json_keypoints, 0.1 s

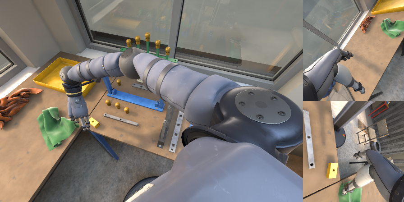R 568 -25 112, 19 22 -96, -95 29 -13, 96, tips 15 -12 123, 23 106 124, 6 106 125, -10 40 67, -21 39 60. L 379 479 345, 0 0 -100, -100 0 0, 96, tips 15 12 123, 21 -106 124, 4 -106 125, -13 -107 122, -28 -104 102. Base. Head -42 54. Camera 104 -49 709, 43 -39 -81, -68 -74 0
{"right": {"points": [545.1, -51.3, 227.1, 623.4, -41.4, 119.8, 513.3, -8.0, 105.1], "thumb": [15.0, -12.3, 123.0], "index": [23.2, 105.5, 124.3], "middle": [6.1, 106.3, 125.3], "ring": [-10.1, 40.0, 66.6], "little": [-21.2, 39.0, 59.9]}, "left": {"points": [379.4, 479.0, 464.8, 321.4, 478.9, 344.8, 437.4, 478.9, 344.8], "thumb": [15.0, 12.0, 123.1], "index": [21.1, -105.6, 124.2], "middle": [4.0, -106.2, 125.3], "ring": [-12.6, -106.9, 121.5], "little": [-28.2, -104.4, 102.2]}, "base": [0.0, 0.0, 0.000], "head": [-0.741, 0.947]}

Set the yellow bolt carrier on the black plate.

{"right": {"points": [562.1, -55.6, 222.9, 627.8, -74.7, 108.5, 533.4, -7.7, 101.9], "thumb": [14.9, -12.0, 123.1], "index": [22.6, 105.6, 124.3], "middle": [5.4, 106.3, 125.3], "ring": [-10.2, 40.2, 66.6], "little": [-20.9, 39.0, 59.9]}, "left": {"points": [379.3, 479.0, 464.5, 321.2, 478.9, 344.5, 437.2, 478.9, 344.4]}, "base": [0.1, 0.0, 0.001]}
